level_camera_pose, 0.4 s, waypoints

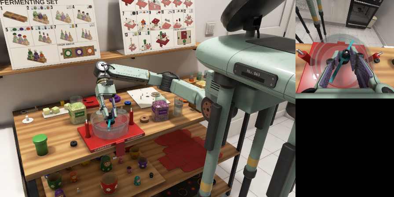R -154 535 922, 27 60 -76, -87 -18 -45, 30. Base. Camera 632, 1 44 90, 100 -3 0
R461634480527560424413482455030 B500500500

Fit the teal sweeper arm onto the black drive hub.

R461636480527560424413482455000
